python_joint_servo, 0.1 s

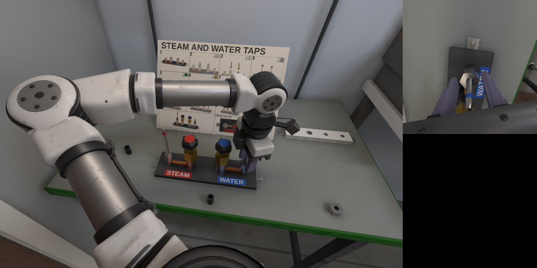R joints -58 108 82 130 71 85 -4, 590 -63 71, 0 0 -100, -93 -36 0, 38. Torso joints 573. Base. Head 8 46. Camera 249 12 516, 69 10 -72, 15 -99 0
arm.servo_j([-1.008, 1.882, 1.432, 2.270, 1.245, 1.476, -0.063])
arm.gripper.move(0.038)
torso.move(0.573)
base.move(0.000, 0.000, 0.000)
head.move(0.148, 0.801)

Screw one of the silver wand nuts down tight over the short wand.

arm.servo_j([-1.009, 1.890, 1.431, 2.269, 1.237, 1.473, -0.531])
torso.move(0.571)
